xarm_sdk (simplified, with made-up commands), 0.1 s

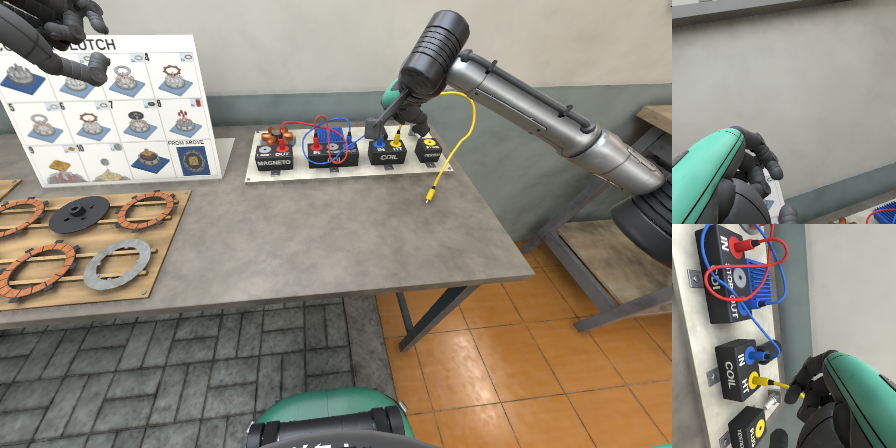R 602 -217 150, 23 -58 -78, 91 42 -4, 14, tips 17 26 107, 18 67 108, 7 43 74, -10 40 66, -22 39 60. L 526 229 310, 55 -51 -66, -78 -2 -63, 14, tips 17 -26 106, 17 -67 108, 7 -43 74, -10 -40 66, -21 -39 59. Base. Head -6 42. Camera 147 -8 406, 63 -8 -77, -10 -99 2
right.set_servo_cartesian([602.2, -216.9, 149.9, -176.8, 38.7, 117.0])
right.set_gripper_position(128)
right.move_thumb(17.5, 25.9, 106.6)
right.move_index(17.5, 67.4, 108.1)
right.move_middle(6.6, 43.4, 73.8)
right.move_ring(-10.0, 40.0, 66.3)
right.move_little(-21.6, 39.5, 59.6)
left.set_servo_cartesian([525.7, 229.0, 310.0, -136.5, -24.1, -110.0])
left.set_gripper_position(126)
left.move_thumb(17.3, -26.2, 106.1)
left.move_index(17.3, -67.5, 107.9)
left.move_middle(6.6, -43.4, 73.9)
left.move_ring(-9.8, -39.8, 66.0)
left.move_little(-21.4, -38.8, 59.5)
base.move(0.0, 0.0, 0.0)
head.move(-5.9, 42.0)

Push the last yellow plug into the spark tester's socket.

right.set_servo_cartesian([594.5, -230.5, 141.2, -175.4, 29.7, 120.8])
right.set_gripper_position(131)
right.move_thumb(17.7, 25.3, 106.6)
right.move_index(17.6, 67.9, 108.1)
right.move_middle(6.6, 43.4, 73.9)
right.move_ring(-10.3, 40.3, 65.6)
right.move_little(-21.4, 39.5, 59.8)
left.set_servo_cartesian([525.7, 228.8, 310.1, -136.5, -24.1, -109.9])
left.set_gripper_position(128)
left.move_thumb(16.8, -26.0, 106.2)
left.move_index(17.7, -68.0, 107.8)
left.move_middle(6.6, -43.6, 73.5)
left.move_ring(-9.8, -39.7, 65.9)
left.move_little(-21.2, -38.8, 59.5)
base.move(0.2, 0.1, 0.0)
